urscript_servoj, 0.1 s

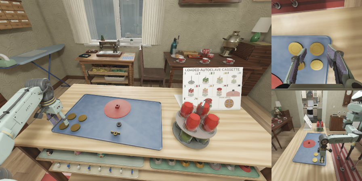R joints -86 95 86 72 -93 -96 19, 625 474 52, 0 0 -100, 10 99 0, 63. Torso joints 611. Base. Camera 244 6 558, 82 6 -57, 7 -100 0
servoj([-1.5009, 1.6538, 1.4962, 1.2557, -1.6287, -1.6710, 0.3392])
rq_move(122)
set_torso([0.611])
set_base([0.000, 0.000, 0.0000])

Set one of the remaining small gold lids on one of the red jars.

servoj([-1.4993, 1.6429, 1.5007, 1.2588, -1.6200, -1.6636, 0.3358])
rq_move(131)
set_base([0.000, 0.000, -0.0004])
